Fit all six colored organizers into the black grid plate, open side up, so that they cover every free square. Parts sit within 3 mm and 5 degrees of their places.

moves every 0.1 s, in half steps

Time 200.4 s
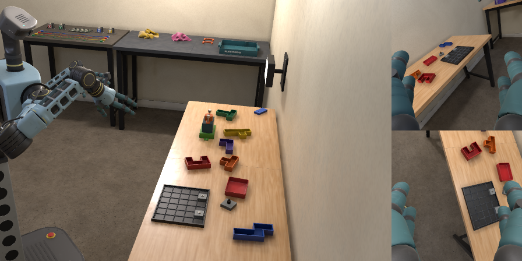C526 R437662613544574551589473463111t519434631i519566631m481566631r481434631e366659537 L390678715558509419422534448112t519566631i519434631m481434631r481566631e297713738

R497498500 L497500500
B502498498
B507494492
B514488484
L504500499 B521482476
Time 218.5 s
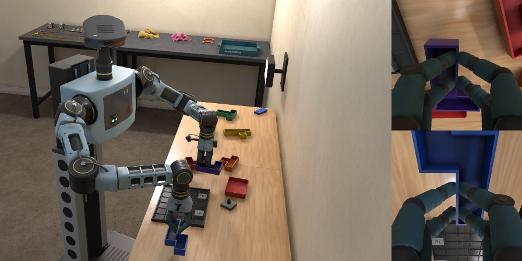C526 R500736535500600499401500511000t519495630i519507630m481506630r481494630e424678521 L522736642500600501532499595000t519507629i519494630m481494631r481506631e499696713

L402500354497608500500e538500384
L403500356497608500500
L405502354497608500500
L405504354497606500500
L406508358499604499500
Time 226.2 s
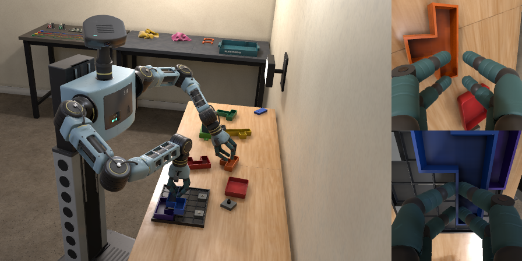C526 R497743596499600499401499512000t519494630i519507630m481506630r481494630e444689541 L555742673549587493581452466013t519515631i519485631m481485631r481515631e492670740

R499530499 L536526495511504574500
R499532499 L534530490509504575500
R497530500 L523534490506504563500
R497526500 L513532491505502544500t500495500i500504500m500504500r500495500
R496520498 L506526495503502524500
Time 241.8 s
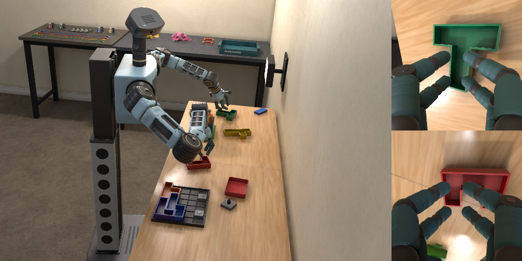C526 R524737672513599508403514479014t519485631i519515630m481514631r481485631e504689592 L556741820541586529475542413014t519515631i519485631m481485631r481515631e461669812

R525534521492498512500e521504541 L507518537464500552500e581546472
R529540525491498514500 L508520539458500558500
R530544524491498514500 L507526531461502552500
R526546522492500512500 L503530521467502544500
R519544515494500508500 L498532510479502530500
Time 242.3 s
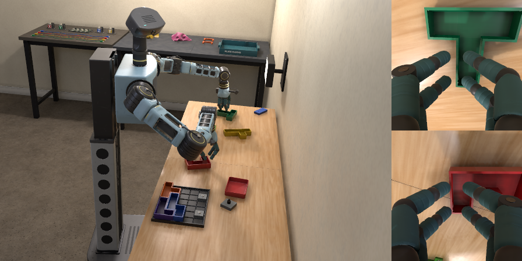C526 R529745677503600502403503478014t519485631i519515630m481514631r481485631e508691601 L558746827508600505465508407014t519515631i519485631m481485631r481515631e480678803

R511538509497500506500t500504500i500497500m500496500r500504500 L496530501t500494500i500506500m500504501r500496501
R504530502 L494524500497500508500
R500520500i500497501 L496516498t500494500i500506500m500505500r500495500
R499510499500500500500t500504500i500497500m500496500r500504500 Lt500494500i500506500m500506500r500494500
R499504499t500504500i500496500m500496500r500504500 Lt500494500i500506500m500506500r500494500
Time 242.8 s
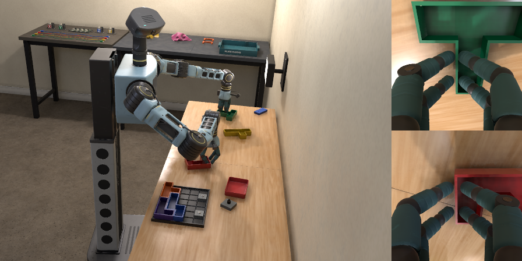C526 R531751678500600500403500478006t519489631i519512631m481511631r481489631e508693604 L557751827500600500465500406002t519509632i519491631m481490631r481510631e488680798

Rt500504500i500495500m500496500 Lt500499500m500506500r500494500
Rt500504500m500496500r500504500 Lt500494497i500509496m500508496r500492496
Rt500499500i500496500m500501500r500499500 L497500500t500484490i500524485m500523486r500478486
Rt500505498i500492497m500492497r500508497 Lt500475484i500536473m500534474r500466474
Rt500515492i500477487m500477487r500523487 Lt500473482i500538469m500536471r500464471
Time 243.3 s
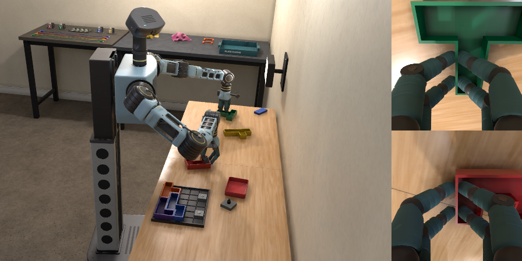C526 R531751678500600500403500478000t519492631i519508631m481508631r481491631e508693605 L557751828500600500465500406000t519506631i519493631m481493631r481506631e488680798

Rt500524485i500467475m500465475r500535475 L497494497500502500500t500474483i500537470
R499498499t500525483i500465472m500464472r500536472 L499486496500506500500m500535472
R499494496500502500500t500524484r500535473 L499472490500520500500
R500486492500508500500i500466473 L502456485500536500500
R504472478500520500500t500523485 L504444478500558500500
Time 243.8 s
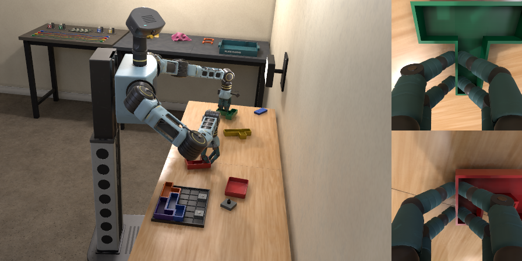C526 R531751678500600500402500479000t519494630i519506630m481506630r481494630e508693604 L558748827500600501457500410000t519506630i519493631m481494630r481506630e487679799

R509456462500538500500 L507436472500576500500
R515442443500558500500 L507436466500590500500
R522434423500578500500 L509444462500598500500
R525438412500592500500 L509458462499598501500
R527452405499598501500 L507472466499592501500
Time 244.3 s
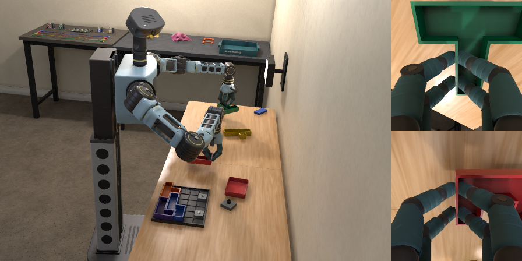C526 R534740666500600501402500519000t519494630i519506630m481506630r481494630e505689595 L559737821500600501413500450000t519506630i519493631m481494630r481506630e485676802

R525468406499596501500 L507482472499576501500
R524482413499588501500 L505490479499556499500
R519488429499574501500 L502494485499536499500
R514494447500556500500
R509496465500536500500
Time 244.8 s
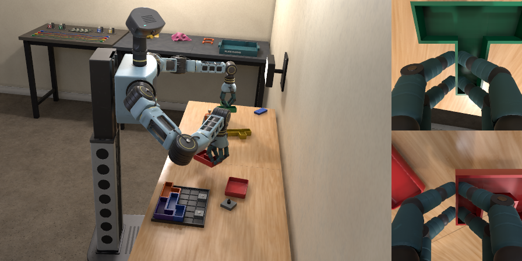C526 R538736650500600501429499570000t519494630i519506630m481506630r481494630e499687585 L561735817500600500401500486000t519506630i519493631m481494630r481506630e485676802

hold
hold
hold
hold
B500499499
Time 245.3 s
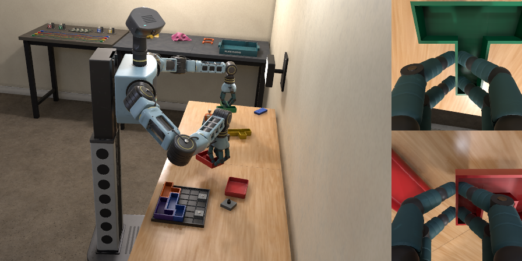C526 R539736648500600500435499576000t519494630i519506630m481506630r481494630e498687584 L561735817500600500401500487000t519506630i519493631m481494630r481506630e485676802

B499496492
B499490478
R497500494500500500500 B498482462
L499494493501500501500 B496475449
B495470438
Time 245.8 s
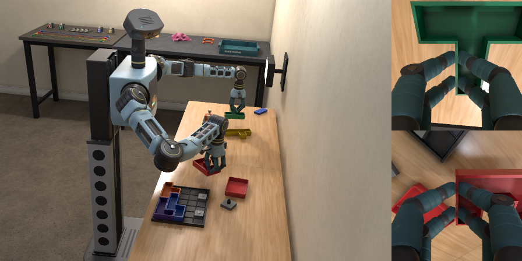C526 R533736627500600500444500583000t519494630i519506630m481506630r481494630e486687570 L575735792500600500400500500000t519506630i519493631m481494630r481506630e496676789

B494467431
B494466428
B494466430
L496498501 B494469435
B495473444
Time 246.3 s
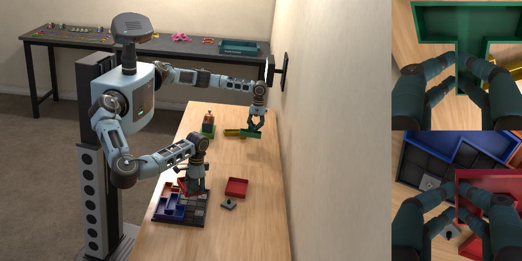C526 R511736586500600500467499594000t519494630i519506630m481506630r481494630e452687544 L593735735500600501403499525000t519506630i519493631m481494630r481506630e516676752

Lt500475484i500538469 B497479455
B498486470
R501498504 B499493486
hold
Rt500522486i500465472m500465472
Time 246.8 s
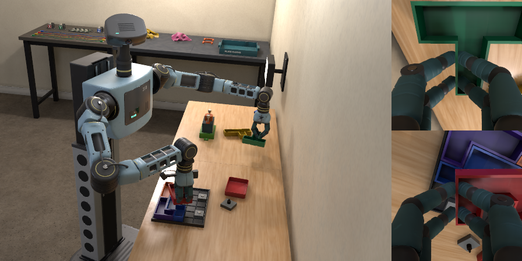C526 R502736576500600500474500597000t519494630i519506630m481506630r481494630e437687536 L596735718500600501405500532000t519506630i519494631m481494630r481506630e521676737

hold
hold
hold
R498498483500502500500 L489496488500504500500
R500498467500506500500 L484498477500508500500
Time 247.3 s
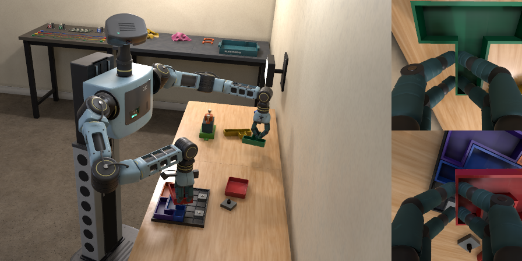C526 R503736575500600500475500597000t519494630i519506630m481506630r481494630e437687536 L595735718500600500406500533000t519506630i519494631m481494630r481506630e521676738

R503498435500514500500 L469498455500514500500
R504500404500520500500 L455498430500520500500
R509500370500526500500 L436498401500530500500
R510500348500530500500 L423498378500538500500
R510498333499534499500 L413500360499542501500
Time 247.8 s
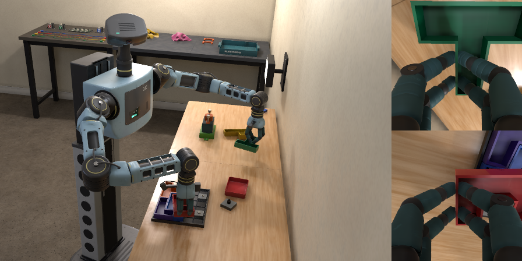C526 R504736553499600501490499599000t519494630i519506630m481506630r481494630e431683533 L585735701501600501413500549000t519506630i519494631m481494630r481506630e519677740

R510498331499534499500 L407500354499546501500
R510496342499532499500 L403502350499546501500
R508498360499528499500 L405500349497548500500e519520461
R505498393499522499500 L403500347497548500500
R503498424499516499500 L405498349497548500500
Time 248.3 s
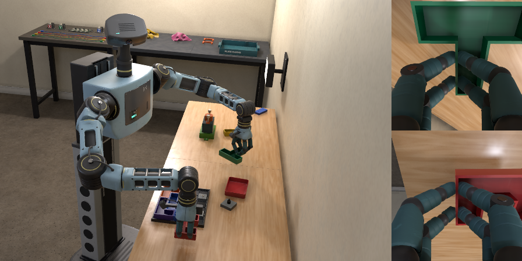C526 R506736525500600501510499600000t519494630i519506630m481506630r481494630e429680531 L566736671501600501433500574000t519506630i519494631m481494630r481506630e521681735

R502498458 L405500349499548501500
L405500349499548501500
L405500349499548501500
L403500350499546501500
L406498350497546500500
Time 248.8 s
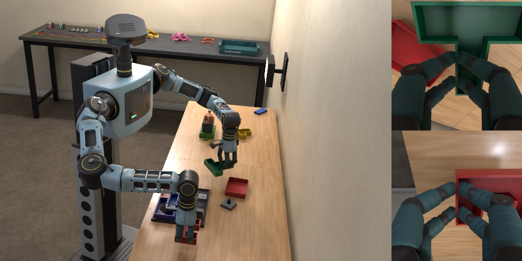C526 R506736521500600501512499599000t519494630i519506630m481506630r481494630e430680531 L547736641501600500461500592000t519506630i519494631m481494630r481506630e526687717

L406500350497546500500e511512373
L405500351497548500500
R499498501500502500500 L405502351499548499500
L407506354499546499500
L410510360499544499500
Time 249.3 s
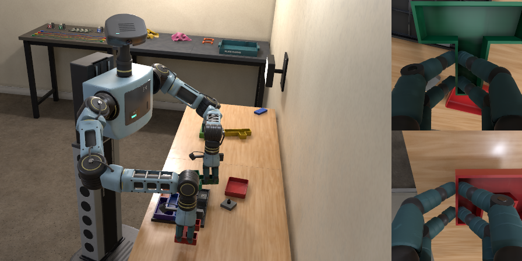C526 R506736521500600500513500599000t519494630i519506630m481506630r481494630e430680531 L528737611501600500492500600000t519506630i519494631m481494630r481506630e525689690

L419512376497540500500
L432512396497534500500
L451512423497524500500
L467510449497516500500
L481508474499510501500
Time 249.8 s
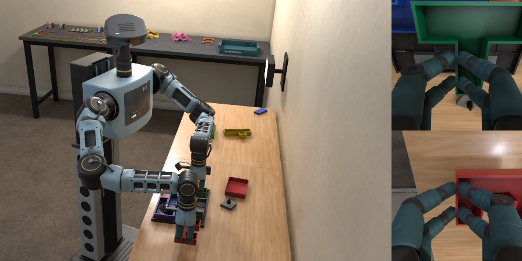C526 R506736521500600500513500599000t519494630i519506630m481506630r481494630e430680531 L516740593501600500512500599000t519506630i519494631m481494630r481506630e518688671

hold
L496500498500502500500
hold
Lt500476485i500538468
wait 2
Rt500522487r500535472
R500496506 L503500506
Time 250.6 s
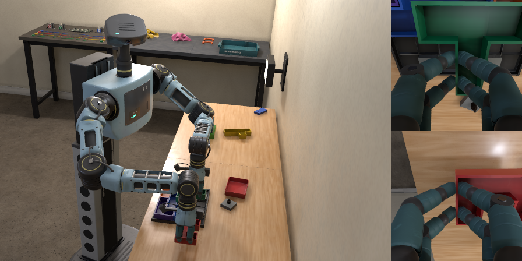C526 R506736521500600501513500599000t519494630i519506630m481506630r481494630e430680531 L515740592501600499514500599000t519506630i519494631m481494630r481506630e517688669

L501500507
hold
hold
hold
L501500507
L504504510500498500500
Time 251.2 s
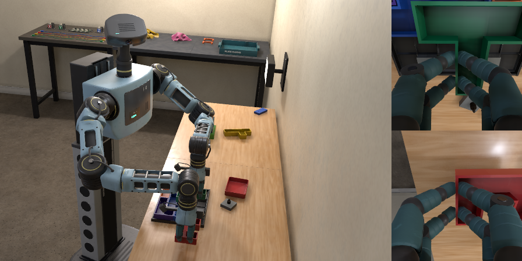C526 R506736521500600501513500599000t519494630i519506630m481506630r481494630e430680531 L515741592501600499514500599000t519506630i519494631m481494630r481506630e518688669

L505508512
L504512510
L501518507
L500522506
L498528504
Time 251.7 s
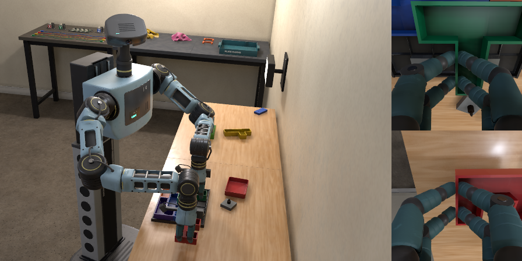C526 R506736521500600501513500599000t519494630i519506630m481506630r481494630e430680531 L516744594501600500513500599000t519506630i519494631m481494630r481506630e518690671

L500530503
L499530501
L499526501
L497520503
L497514503
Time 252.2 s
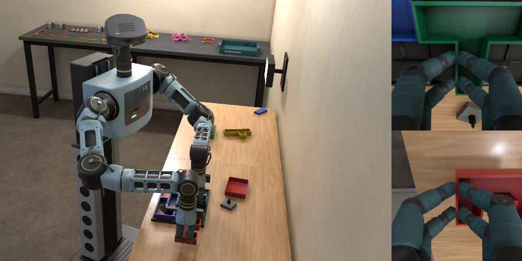C526 R506736521500600501513500599000t519494630i519506630m481506630r481494630e430680531 L516749594501600500513500599000t519506630i519494631m481494630r481506630e516692671

hold
hold
hold
hold
R498498507 Lt500487494i500522487m500520489r500480489
R499498511 L499496501t500499500i500499500m500501500r500501500
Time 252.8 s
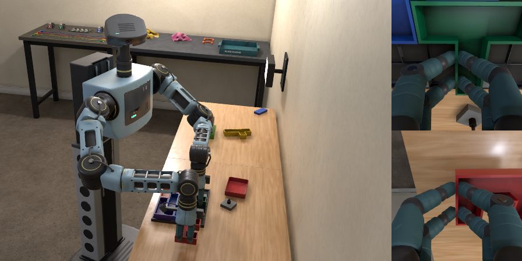C526 R506736521500600501513500599000t519494630i519506630m481506630r481494630e430680531 L516751594501600500513500599000t519506631i519494631m481494631r481506631e516692671

R499498514 L499492501t500502500i500498500m500498500r500502500
R501498516 L500484503t500504500i500496500m500496500r500504500
R501498516 L501472510499498499500t500507499i500494499m500493499r500506499
R499500517 L505460520t500507500i500493500m500493500r500507500
R500500521 L512452543t500505500i500496500m500495500r500505500e528484537
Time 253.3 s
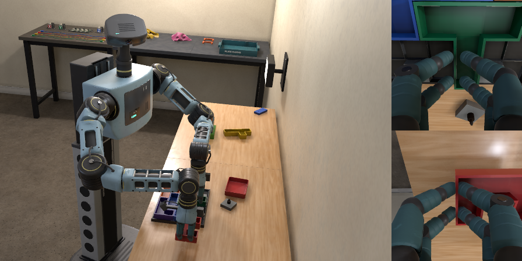C526 R506736524500600500513500599000t519494630i519506630m481506630r481494630e430680531 L516747595501600499512501599010t519513631i519487631m481487631r481513631e517691672

R500500524 L520452566500496500500m500498500
R503498530 L530460598503496500500
R504498534 L538470622501494499500
R504500537t500521488i500465471m500464471r500535473 L543482642501494499500
R504500540 L547492655501492499500
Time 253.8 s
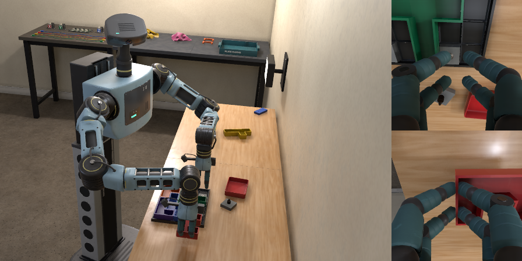C526 R507736529500600500513500599000t519494630i519506630m481506630r481494630e430681532 L523739613502600499509501600014t519515631i519485631m481485631r481515631e525690690

R504500540 L548498662504492499500
R502500541501498501500 L549500664504492499500
R504502543 L549502664504492499500
R504502545 L549500664504492499500
R505502550 L549502664504492499500e467454644
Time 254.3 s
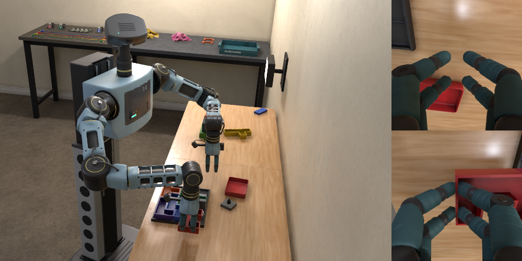C526 R508737537499600501512499599000t519494630i519506630m481506630r481494630e432682532 L533739644504600500504500600014t519515631i519485631m481485631r481515631e525687721

R503502551 L549500664504492499500
R505504553 L549500664501492499500
R505504553 L549500664501492499500
R505504553 L551500662501492499500
R505504550 L549500661503492497500
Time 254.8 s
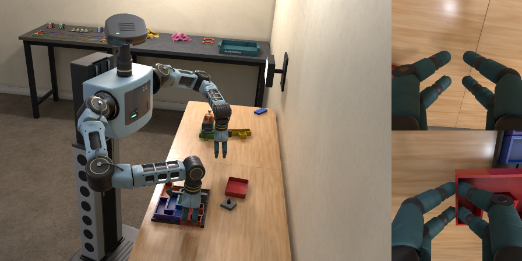C526 R510738547499600501513499599000t519494630i519506630m481506630r481494630e435684534 L544740677504600501498499600014t519515631i519485631m481485631r481515631e514675747

R504506545 L549498661503492497500
R504506543 L549498661503492497500
R503506538 L549498661503492497500
R503504538 L549498661503492497500
R503504538 L547498661503494497500
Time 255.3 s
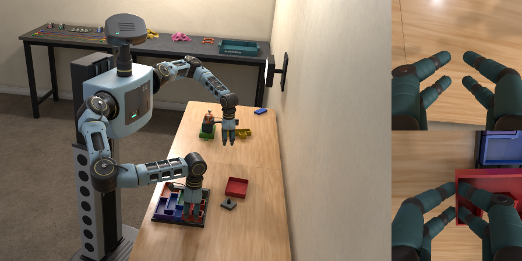C526 R511739556499600501513499599000t519494630i519506630m481506630r481494630e437686536 L555740709505600502493498600014t519515631i519485631m481485631r481515631e502662760

R503504536 L548498659503494497500
R503506533501500501500 L548498659503492497500
R503506527 L548498659503492497500
R500504521 L547498658503492497500
R499502517 L544500652503492497500
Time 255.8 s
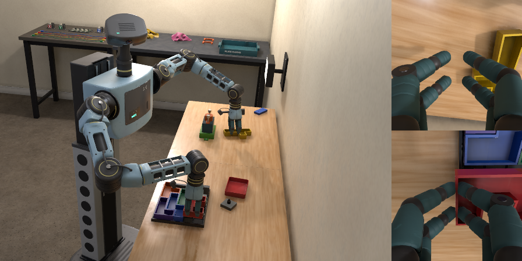C526 R512740562498600501512499599000t519494630i519506630m481506630r481494630e440688538 L566740741506600503488498599014t519515631i519485631m481485631r481515631e496656763

R499502514 L539498635502494496500
R499502514 L532498612502494496500
R499502511 L523498582
R499502511 L516498556
L509500530
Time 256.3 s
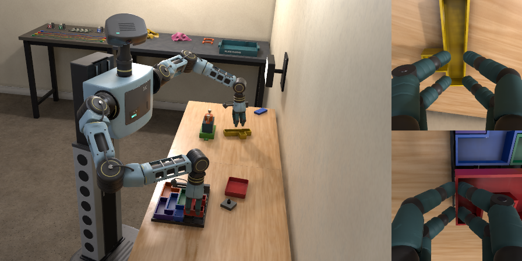C526 R513741565498600501512499599000t519494630i519506630m481506630r481494630e441689539 L573740762508600503485498599014t519515631i519485631m481485631r481515631e497657763

hold
hold
hold
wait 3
R496500498 L496496496
hold
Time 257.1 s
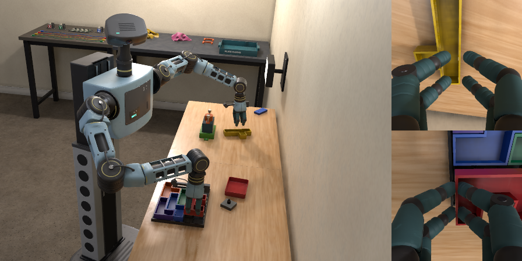C526 R513741566498600501512499599000t519494630i519506630m481506630r481494630e441689539 L574740764508600504484497599014t519515631i519485631m481485631r481515631e498658763

hold
hold
hold
R499504496 L500502500499498501500
R499510493501500499500 L501508501
R499518493 L504516504497498506500
